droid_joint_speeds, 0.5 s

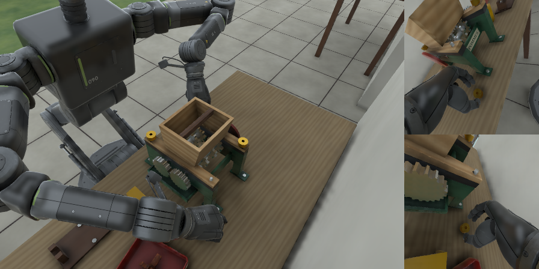R joints 100 34 -95 64 113 -54 -37, 654 -152 823, 0 0 -100, 50 87 0, 38, tips 15 20 124, 24 73 126, 7 74 125, -10 40 66, -21 40 59. L joints 98 66 -96 142 59 -57 45, 373 148 822, 0 0 -100, -77 64 0, 38, tips 16 -20 124, 23 -74 125, 6 -73 125, -10 -40 66, -22 -39 59. Torso joints 176. Base. Camera 781 -344 1455, -39 53 -76, 78 62 3

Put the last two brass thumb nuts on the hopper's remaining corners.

[-0.08, 0.00, 0.01, -0.01, -0.02, 0.06, -0.04, 0.60, 0.000, 0.000, 0.000, 0.000, 0.000, 0.000, 0.000, 0.000, 0.000, 0.000, 0.000, 0.000, 0.000, 0.000, 0.000, -0.08, -0.01, -0.11, -0.02, -0.19, 0.07, 0.06, 0.60, 0.000, 0.000, 0.000, 0.000, 0.000, 0.000, 0.000, 0.000, 0.000, 0.000, 0.000, 0.000, 0.000, 0.000, 0.000, -0.001, 0.000, 0.000, 0.000]
